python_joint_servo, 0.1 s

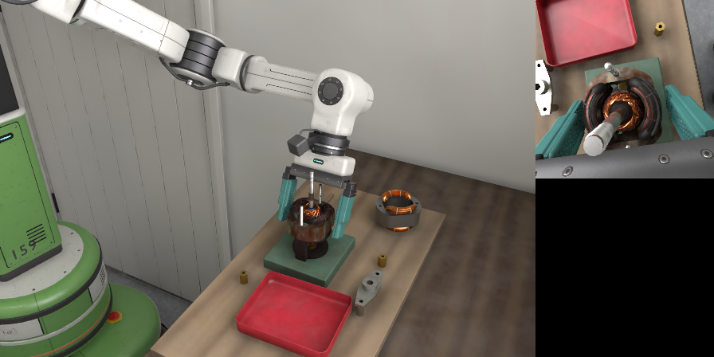R joints -81 52 79 77 -78 -89 -94, 763 212 96, 10 -44 -89, -98 -22 0, 94. Torso joints 527. Camera 1235 -386 677, -58 61 -54, 74 68 -3
arm.servo_j([-1.420, 0.914, 1.376, 1.339, -1.358, -1.545, -1.635])
arm.gripper.move(0.094)
torso.move(0.527)

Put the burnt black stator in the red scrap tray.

arm.gripper.move(0.056)
